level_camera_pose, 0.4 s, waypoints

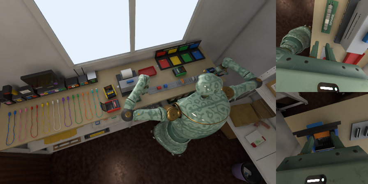R 890 1161 823, 0 100 0, -95 0 -32, 57. L 72 1046 528, 0 100 -1, -30 1 95, 23. Base. Camera 2043, 3 89 45, 100 -3 0
R723790456500600500405500468057 L518761382500600499470501595023 B500500500

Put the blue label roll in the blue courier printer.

R715773453500600500405500468048
